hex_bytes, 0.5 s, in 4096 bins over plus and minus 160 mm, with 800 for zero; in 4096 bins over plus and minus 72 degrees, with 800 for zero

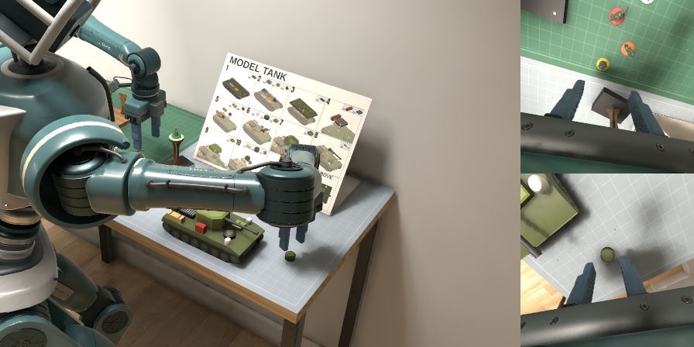R 130 835 994, 1 100 0, 79 -1 61, 36. L -235 795 1320, -1 100 0, 47 1 88, 64. Base. Camera 888, 4 56 83, 100 -7 0

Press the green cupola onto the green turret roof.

8108028E28027F37E2AC38008008008008008006AD800800800
